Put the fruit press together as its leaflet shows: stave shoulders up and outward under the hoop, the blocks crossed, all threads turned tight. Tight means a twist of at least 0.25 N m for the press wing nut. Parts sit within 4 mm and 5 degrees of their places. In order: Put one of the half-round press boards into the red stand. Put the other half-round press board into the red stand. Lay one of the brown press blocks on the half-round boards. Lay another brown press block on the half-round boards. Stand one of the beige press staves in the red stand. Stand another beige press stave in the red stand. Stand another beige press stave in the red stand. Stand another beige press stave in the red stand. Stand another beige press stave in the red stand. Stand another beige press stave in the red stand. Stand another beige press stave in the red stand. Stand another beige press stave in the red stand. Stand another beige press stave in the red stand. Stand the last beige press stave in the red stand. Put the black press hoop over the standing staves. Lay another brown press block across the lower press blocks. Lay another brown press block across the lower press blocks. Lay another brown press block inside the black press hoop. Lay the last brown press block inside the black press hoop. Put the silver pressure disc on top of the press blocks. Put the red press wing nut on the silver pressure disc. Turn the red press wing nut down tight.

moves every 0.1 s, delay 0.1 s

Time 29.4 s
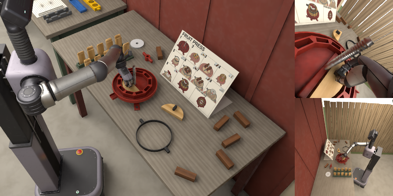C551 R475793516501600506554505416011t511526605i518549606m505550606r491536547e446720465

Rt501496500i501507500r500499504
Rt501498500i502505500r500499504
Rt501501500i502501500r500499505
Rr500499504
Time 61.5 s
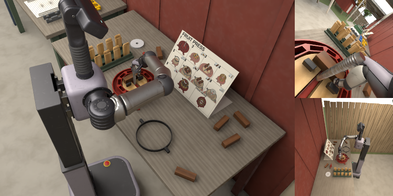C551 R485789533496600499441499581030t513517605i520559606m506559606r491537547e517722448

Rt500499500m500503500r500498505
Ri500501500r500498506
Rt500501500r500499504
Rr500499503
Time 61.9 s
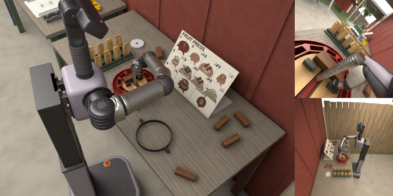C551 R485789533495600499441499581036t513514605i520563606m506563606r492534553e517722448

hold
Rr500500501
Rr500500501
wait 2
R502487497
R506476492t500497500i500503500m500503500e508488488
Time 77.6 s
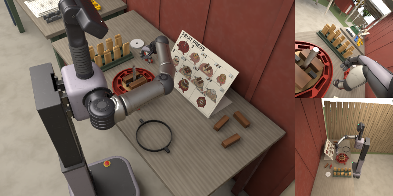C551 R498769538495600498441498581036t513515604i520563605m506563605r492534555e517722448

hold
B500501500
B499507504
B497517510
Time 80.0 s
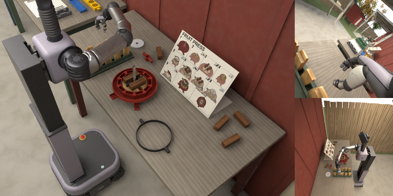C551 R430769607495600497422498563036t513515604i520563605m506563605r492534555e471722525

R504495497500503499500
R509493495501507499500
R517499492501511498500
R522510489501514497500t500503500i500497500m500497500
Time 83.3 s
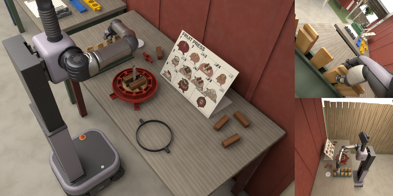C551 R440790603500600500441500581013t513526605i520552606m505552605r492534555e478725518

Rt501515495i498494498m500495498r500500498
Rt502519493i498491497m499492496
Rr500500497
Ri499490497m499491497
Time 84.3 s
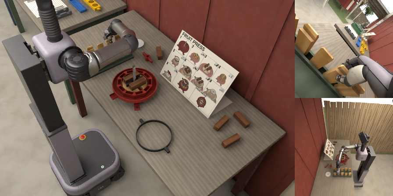C551 R440790603500600500441500581011t513528604i520551606m505552605r492534550e478725518

hold
hold
R499482500r500501499e503493496
R500464500
R501447499
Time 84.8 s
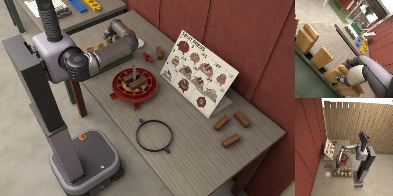C551 R440789603500600500441500581011t513528604i520551606m505552605r492535548e478725518

R503440497e506470492
R514442490500498500500e511474484
R528449481500497500500e517482475
R540457472500496500500e522488465
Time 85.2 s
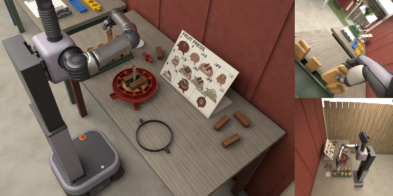C551 R442770602501600500441500581011t513528604i520551606m505552605r492536548e481715515

R546463467500495500500
R548468463500495500500
R548472461500495500500
R547475458499495500500e516497458
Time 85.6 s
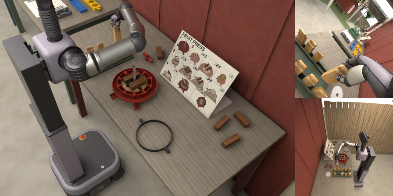C551 R457756591501600501437500578011t513528604i520551606m505552605r492536548e488711502

R547477455499495500500e514500457
R544480451499495500500e512502456
R542482449500495500500
R539485446500495500500
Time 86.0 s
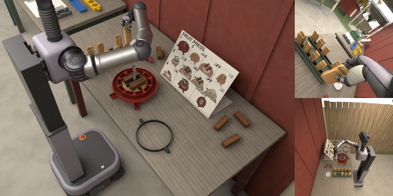C551 R474748576500600501433500574011t513528604i520551606m505552605r492536548e494710487

R536487443499495500500
R532491441499495500500e501505451
R529495439499495500500
R525500437499495500500
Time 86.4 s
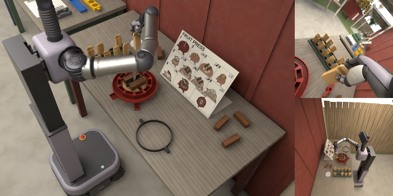C551 R488743554500600501428500569011t513528604i520551606m505552605r492536548e495712465

R522504435499495500500
R518510435499495500500
R515517437499495500500
R511528441499495500500
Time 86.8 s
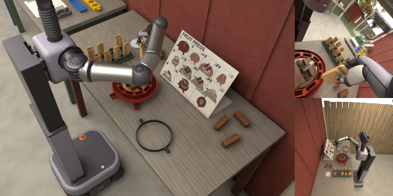C551 R496745531501600501424500565011t513528604i520551606m505552605r492536548e491714447

R509537446499495500500
R506548457499495500500
R504553468499496500500e489516478
R501548482500497500500e493514489
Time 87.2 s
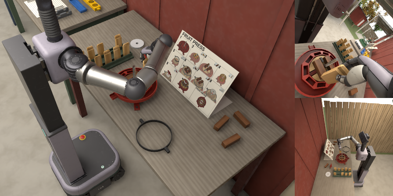C551 R500756514501600501421500561011t513528604i520551606m505552605r492536548e487717437

R500537491500498500500e496511496
R499522497
hold
hold
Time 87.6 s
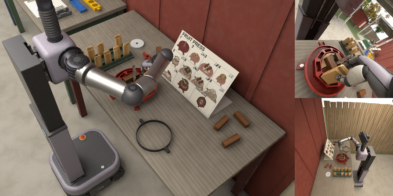C551 R500771509500600501419500558011t513528604i520551606m505552605r492536548e485722434

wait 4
R499498502
hold
R499499502
hold
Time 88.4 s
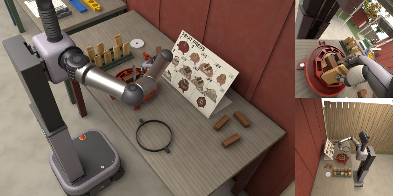C551 R500771509500600501419500558011t513528604i520551606m505552605r492536548e485722434

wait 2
R499501501500500501500
R499502502500501503500
R499504501
R499505501
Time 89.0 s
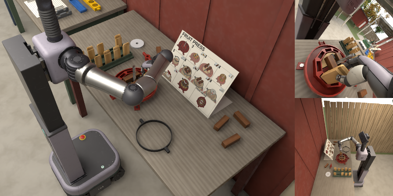C551 R500772510499600501419499559011t513528604i520551606m505552605r492536548e485722434

R499505501
R499505501
R499505500t502517494i498490496r500501499
R499506500
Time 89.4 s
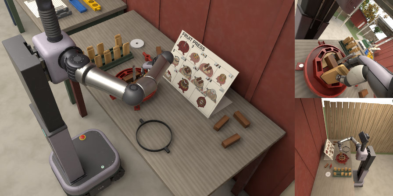C551 R500774510498600501419498559011t513528604i520551606m505552605r492536547e486722435

R499506500
R499506501
R499505501
R499505501
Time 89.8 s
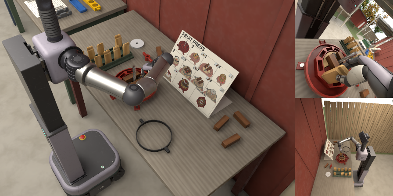C551 R500776510498600501419498559011t513528605i520551605m505552605r492537547e486723435

R499506500
R499506500
R499506500
R499505501
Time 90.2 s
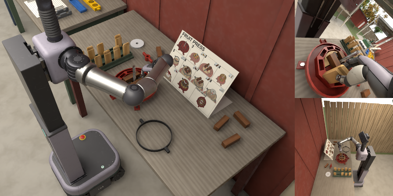C551 R500778510498600501419498559011t513528605i520551605m505552605r492537547e486723435

R499505501
R499505501
hold
hold
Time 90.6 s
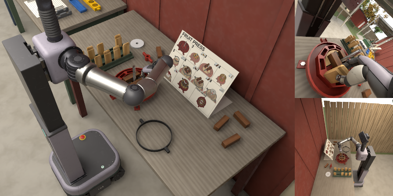C551 R500780510498600501419498559011t513528605i520551605m505552605r492537547e486724436

hold
R499500500t501513496i499492498m500494498
Rt500504499i500497499m500498499
Rt500499500i500501500m500501500
Rt500498500i500502500m500502500
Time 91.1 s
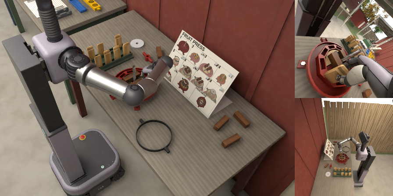C551 R500781510498600501419498559012t512527605i520552606m506552605r492537547e486724435

Rt500497500i500503500m500503500
Rt500496500i500504500m500504500
R499499501t500494500i500505500m500505500r500499504
Rt500496500m500503500r500497505
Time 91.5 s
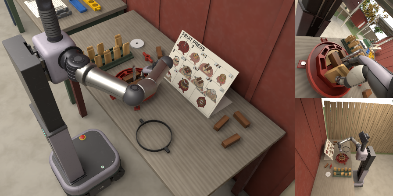C551 R500781510498600501419498559022t512522605i520556606m506557605r492536547e486724435

Rr500498505
Rr500499504
Rr500500504
hold
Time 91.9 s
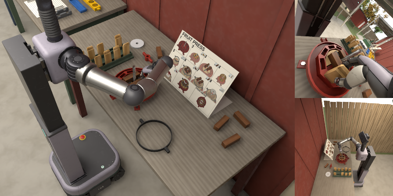C551 R500781510498600501419498559026t512520605i520558606m506558605r492534553e486724436

hold
R499484500
R498467502t500498500i500502500m500502500
R495453509500501500500
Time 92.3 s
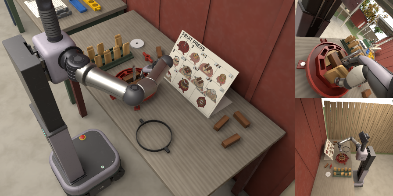C551 R500776510498600501419498559026t512520605i520559606m506559605r492534555e486722435

R491450518499503500500m500502500
R485455532499504500500
R480463543499505499500e513493524
R476474552500504499500e515497531
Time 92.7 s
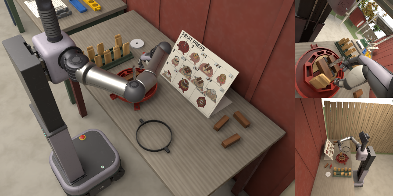C551 R497762517498600500421498562029t512518605i520560606m506560605r492534555e487719437

R474482557500504500500e516497538
R473489559500505500500
R472493559500505500500
R472497559501505500500
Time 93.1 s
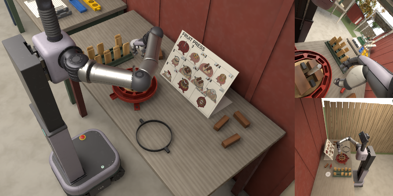C551 R488756537499600499425499566030t512518605i520560606m506561605r492534555e493718450

R472499559501504500500
R472502559501505499500e505498552
R472505559500505499500
R472507559501505499500
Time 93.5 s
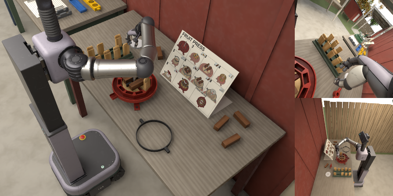C551 R477756560499600499429500571030t512518605i520560606m506561605r492534555e496716472

R472509559501505499500
R472510559501505499500
R472512558500505499500e486503555
R473515558500505500500
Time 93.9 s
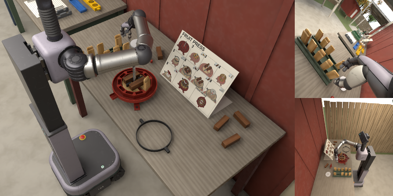C551 R468759580499600499433500575030t512518605i520560606m506561605r492534555e493715491

R474517557500504500500
R474520557501504499500
R474523555501505499500
R476528551501505499500
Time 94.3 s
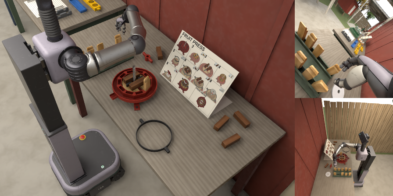C551 R460765598499600499437500577030t512518605i520560606m506561605r492534555e487717506

R479532544501505499500e467522540
R486533530
R493528516501502499500
R498517506
